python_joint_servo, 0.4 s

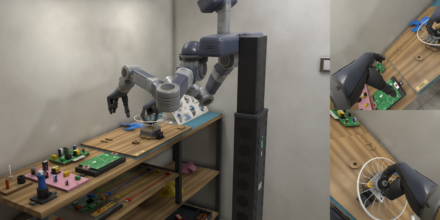R joints 12 40 -74 101 10 -87 54, 434 52 925, 0 0 -100, 97 26 0, 32, tips 6 24 123, 26 69 125, 7 73 125, -9 41 57, -21 40 52. L joints 95 77 -84 118 76 -64 9, 410 336 1040, 0 -1 -100, -98 22 0, 96, tips 15 12 123, 24 -106 124, 6 -106 125, -10 -40 66, -21 -39 59. Torso joints 636. Base. Camera -680 1646 1476, 52 -82 -24, -85 -53 -2
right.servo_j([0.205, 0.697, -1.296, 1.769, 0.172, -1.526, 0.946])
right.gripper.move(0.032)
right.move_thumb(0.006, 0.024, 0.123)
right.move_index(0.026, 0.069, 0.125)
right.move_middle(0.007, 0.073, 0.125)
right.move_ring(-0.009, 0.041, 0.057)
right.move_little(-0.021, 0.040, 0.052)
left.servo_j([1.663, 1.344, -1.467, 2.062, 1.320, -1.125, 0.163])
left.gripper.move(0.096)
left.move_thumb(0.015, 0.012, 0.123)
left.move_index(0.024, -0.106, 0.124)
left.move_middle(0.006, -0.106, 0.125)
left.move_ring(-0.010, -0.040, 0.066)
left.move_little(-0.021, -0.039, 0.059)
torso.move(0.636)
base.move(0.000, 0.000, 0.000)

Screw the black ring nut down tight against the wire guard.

right.servo_j([0.202, 0.695, -1.290, 1.767, 0.164, -1.540, 0.962])
right.gripper.move(0.018)
right.move_thumb(0.025, 0.046, 0.118)
right.move_index(0.022, 0.060, 0.123)
right.move_middle(0.006, 0.058, 0.121)
right.move_ring(-0.011, 0.043, 0.056)
right.move_little(-0.021, 0.041, 0.051)
left.servo_j([1.662, 1.344, -1.467, 2.064, 1.318, -1.126, 0.165])
left.move_middle(0.006, -0.106, 0.126)
